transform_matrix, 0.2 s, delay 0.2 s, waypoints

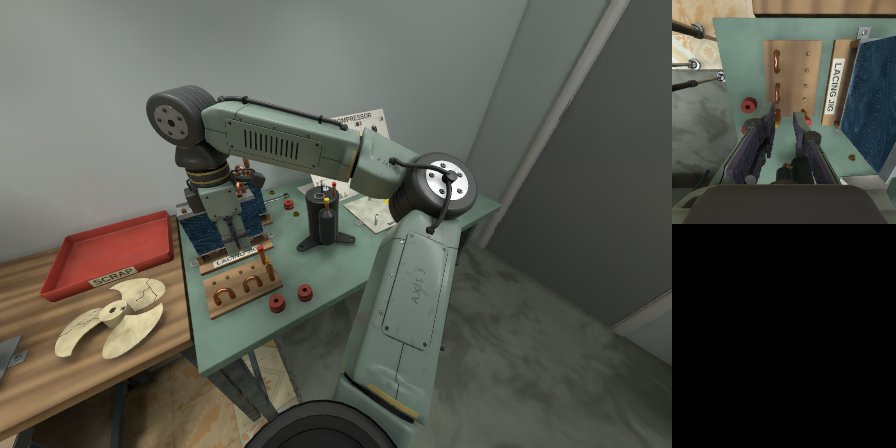R 611 142 158, 1 0 -100, 92 39 1, 24. Base. Head -9 39. Camera 240 -13 484, 77 -12 -63, -15 -99 0
matrix: -0.395 0.919 0.011 0.611 0.919 0.395 -0.001 0.142 -0.005 0.010 -1.000 0.158; gripper: 0.024
base: 0.000 0.000 0.000
head: -0.151 0.681

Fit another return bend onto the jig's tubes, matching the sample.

matrix: -0.395 0.919 -0.002 0.599 0.919 0.395 -0.013 0.138 -0.011 -0.007 -1.000 0.112
head: -0.148 0.681
